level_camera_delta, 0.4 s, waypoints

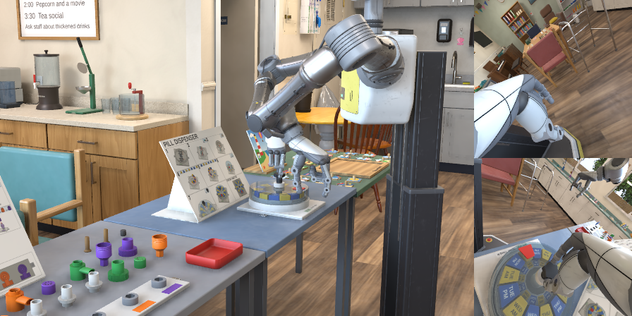R 157 472 2088, 1 100 0, -1 0 -100, 21, tips 14 25 134, 17 76 136, 7 48 67, -12 47 60. L 204 396 1542, 1 100 0, -91 1 43, 35, tips 13 -15 134, 16 -86 135, 7 -47 80, -11 -43 71. Base. Camera 600, 0 20 98, 100 0 0

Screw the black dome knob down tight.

R501500500500492500505t499495500i500504500m500500501r500500502 L500500500t500500500i500500500m500499499r500500500 B500500500
